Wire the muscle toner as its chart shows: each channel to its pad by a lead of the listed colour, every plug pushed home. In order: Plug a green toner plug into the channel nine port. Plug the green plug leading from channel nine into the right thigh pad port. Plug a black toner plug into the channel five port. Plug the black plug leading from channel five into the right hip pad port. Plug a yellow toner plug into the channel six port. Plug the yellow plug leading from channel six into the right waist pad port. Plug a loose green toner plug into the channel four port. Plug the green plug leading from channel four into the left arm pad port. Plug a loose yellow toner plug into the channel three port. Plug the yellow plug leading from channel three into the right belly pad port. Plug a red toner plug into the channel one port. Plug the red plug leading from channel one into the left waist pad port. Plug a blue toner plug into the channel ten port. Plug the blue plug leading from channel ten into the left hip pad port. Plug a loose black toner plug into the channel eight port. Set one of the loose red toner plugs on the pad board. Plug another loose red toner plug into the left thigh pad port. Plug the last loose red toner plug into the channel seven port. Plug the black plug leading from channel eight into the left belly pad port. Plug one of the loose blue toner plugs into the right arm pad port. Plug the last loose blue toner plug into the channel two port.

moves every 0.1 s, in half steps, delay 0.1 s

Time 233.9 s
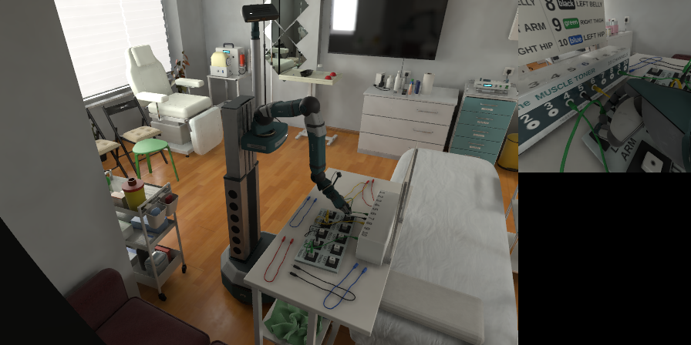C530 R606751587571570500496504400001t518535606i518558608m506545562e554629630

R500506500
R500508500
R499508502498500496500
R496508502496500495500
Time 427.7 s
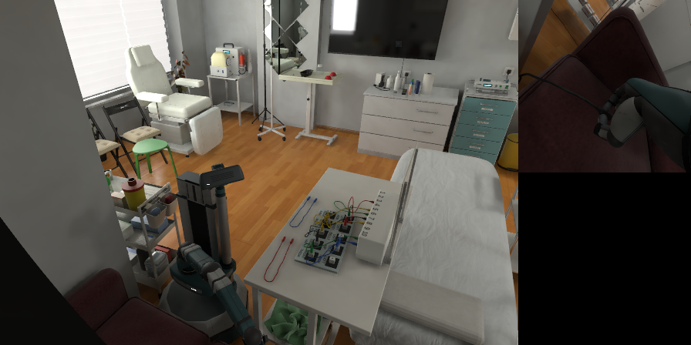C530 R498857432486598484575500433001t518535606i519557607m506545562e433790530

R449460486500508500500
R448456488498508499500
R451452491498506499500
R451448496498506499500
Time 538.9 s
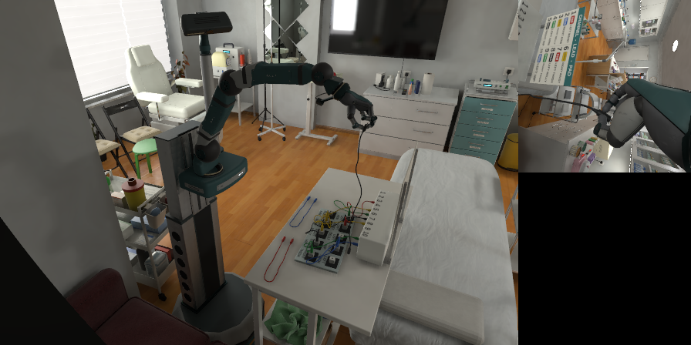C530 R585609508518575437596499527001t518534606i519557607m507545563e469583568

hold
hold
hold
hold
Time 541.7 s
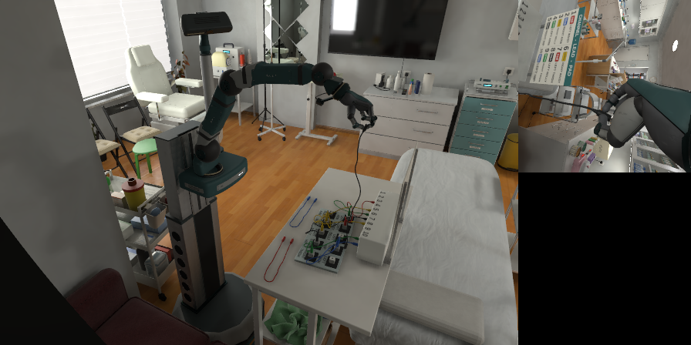C530 R585609508518575437596499527001t518535606i519557608m507545563e469583568

hold
hold
hold
R492500486500504500500
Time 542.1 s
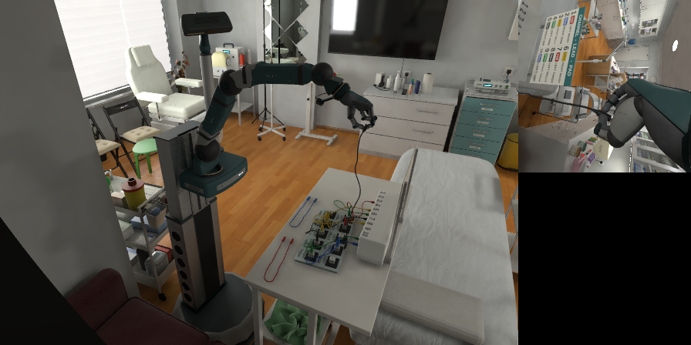C530 R585609508518575437596499527001t518535606i519557608m507545563e469583568

R482500471500506500500
R473500459503510499500
R468498451503512499500
R462498446503514499500
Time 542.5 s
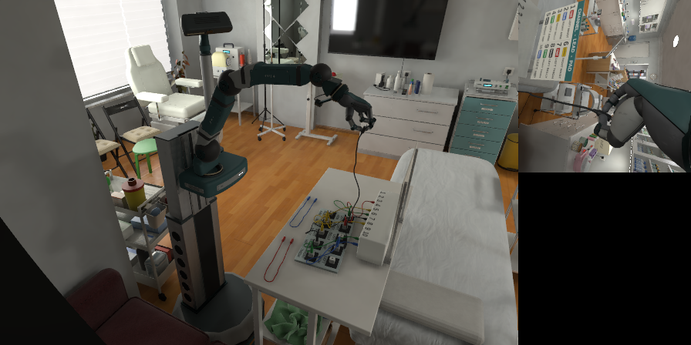C530 R581609502515576437598499522001t518535606i519557608m507545563e468582566

R457500443501514498500
R448500438501516498500
R441500434503518499500
R433504436503518499500
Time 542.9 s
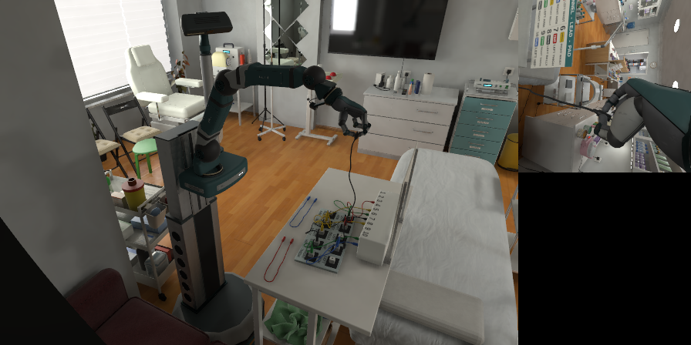C530 R571609490509577436599497511001t518535606i519557608m507545563e464581565

R426508441503518499500
R415508451501518498500t500506498
R411512462502518497500t500507497i501493496
R412516477503516499500t500506497
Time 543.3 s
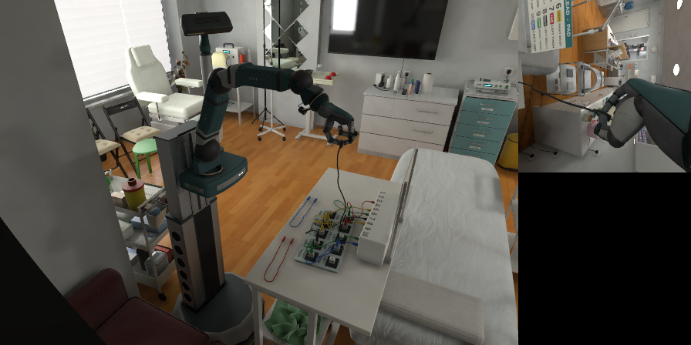C530 R555611479502578437600496498001t517535606i519557608m507545563e456578567

R413518487503516499500t501506497
R420518495503514499500t501508496i502492495
R426518501503512499500t501509495i502491494
R435516504502510501500t501510495i502490494
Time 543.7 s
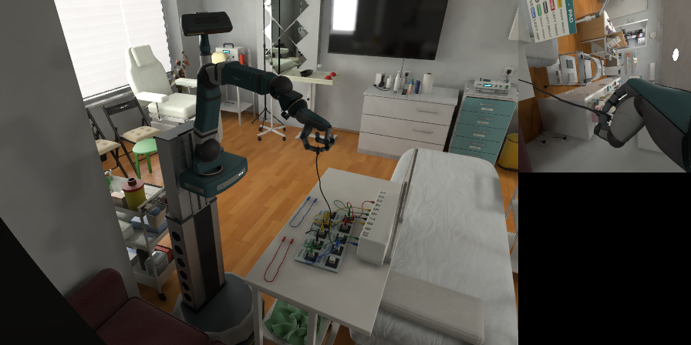C530 R537614477497579439599494487001t518535606i519557608m507545563e446576573

R441514505502508501500t501509495i502491495
R450512506500508500500t501510494i502490494
R458510505501506498500t500507497i500494497
R467508504502506501500t500506497
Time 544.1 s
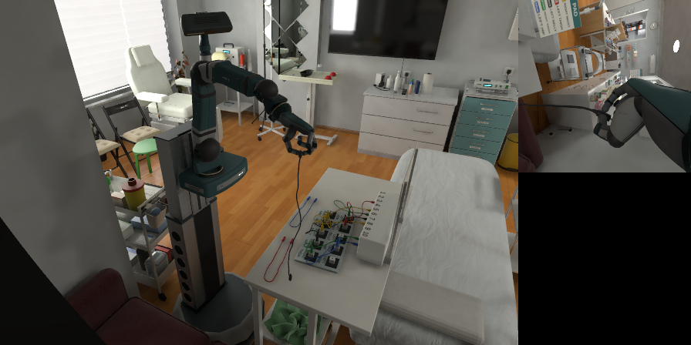C530 R526618479494579439598493481001t518535606i520557608m507545563e440575579

R476506502502504501500
R486504501
hold
R498500499
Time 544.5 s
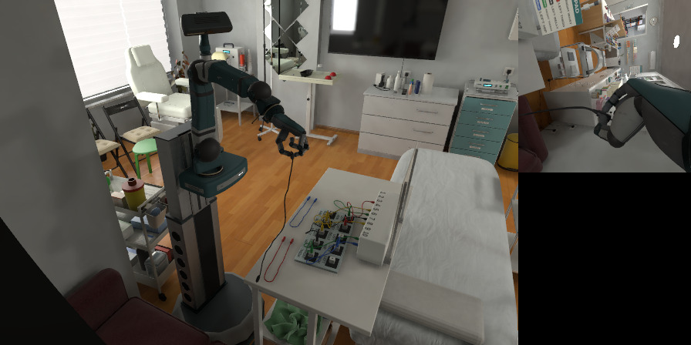C530 R521619480492579440598494479001t517534606i518557608m507545563e439575581

hold
hold
hold
hold
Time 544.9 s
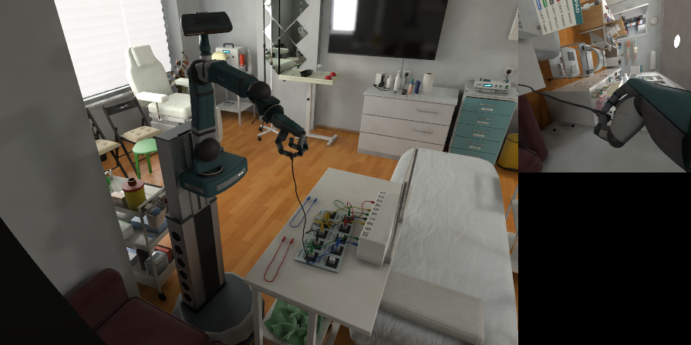C530 R521619479492580440598494479001t517534606i518557608m507545563e439575581

R507522504503500499500
R513546510
R518558513503498499500
R522560517505498499500
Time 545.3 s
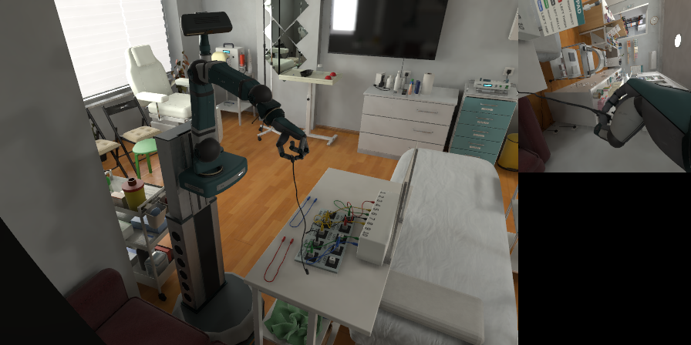C530 R523625481493580441598494479001t517534606i518557608m507545563e440575580

R531562522505496499500
R538562527505494499500
R545560531508494498500
R548560533508494498500
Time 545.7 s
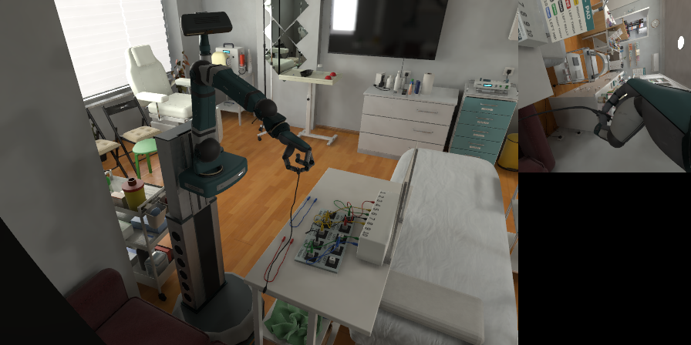C530 R530638485495583444598493482001t517534606i518557608m507545563e443575577

R549562531508494498500
R551564527508496498500
R551568520508498498500
R552570514510498499500
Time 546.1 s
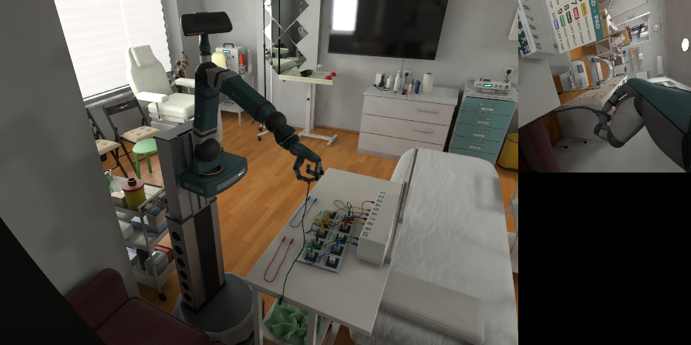C530 R540652491498586449599493485001t517534606i518557608m507545563e450576572

R556572507510500499500
R556572503510502499500i501494496
R556572500510502499500
R556572500510502499500t501508496i502492495
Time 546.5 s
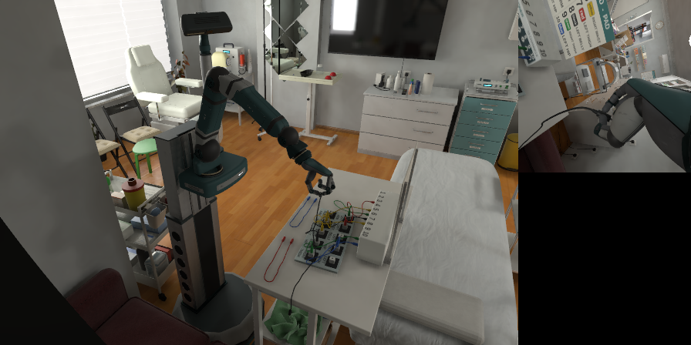C530 R551668492498590456599494484001t517534606i518557608m507545563e463581563

R555574497510502499500t501509495i502491495
R552574493507502500500t501511494i502490494
R553574489507502500500t502512494i502489494
R550574485507504500500t501513493i502488493
